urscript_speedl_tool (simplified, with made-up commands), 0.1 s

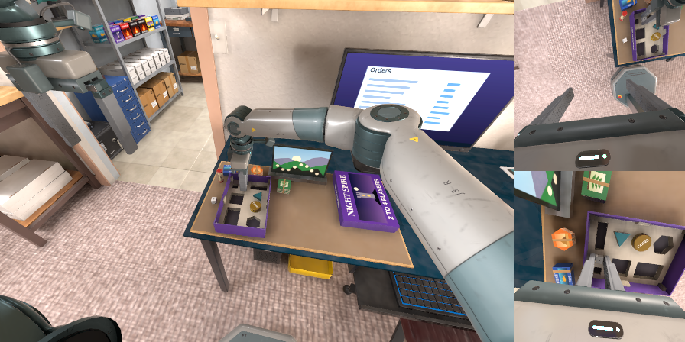R -45 547 484, -1 100 0, -14 0 -99, 21. L -324 249 337, 0 100 0, 98 0 -19, 128. Base. Camera 587, 0 70 71, 100 0 0

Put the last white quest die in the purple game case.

right: speedl(in_tool([0.003, -0.002, -0.019, 0.00, 0.00, 0.00]), a=5)
right: rq_move(191)
left: speedl(in_tool([0.017, 0.017, 0.022, -0.02, -0.02, 0.09]), a=5)
left: rq_move(80)
set_base([0.000, 0.000, 0.00])
